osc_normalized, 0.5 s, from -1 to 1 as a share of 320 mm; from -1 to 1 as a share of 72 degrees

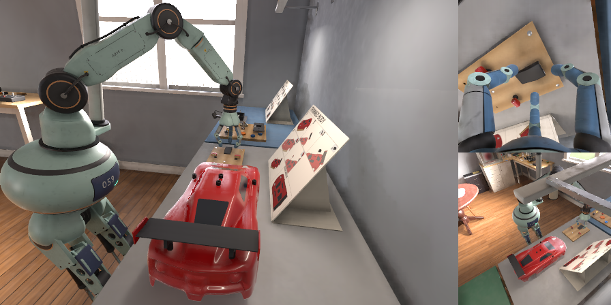R 445 349 56, 1 0 -100, 87 49 1, 62, tips 0 -39 147, 34 20 146, -34 20 147. Base. Camera 559 -661 432, -10 92 -38, 99 13 4

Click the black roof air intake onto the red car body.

[-0.001, 0.000, -0.071, 0.000, 0.000, 0.000, 0.12, 0.000, 0.000, 0.000, 0.000, 0.000, 0.000, 0.000, 0.000, 0.000, 0.000, 0.000, 0.000]
